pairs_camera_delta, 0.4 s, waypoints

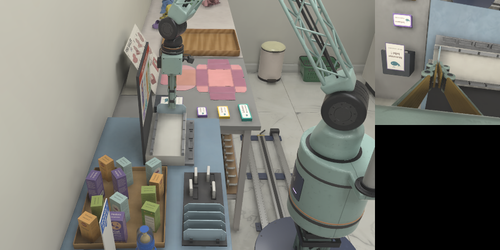R -67 -94 1571, -3 83 56, -2 56 -83, 1. Camera 914, 0 -83 -56

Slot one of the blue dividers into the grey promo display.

position x=-3 y=+7 z=+5 rotation rx=+0.2 ry=+1.0 rz=-1.4 grip=-1
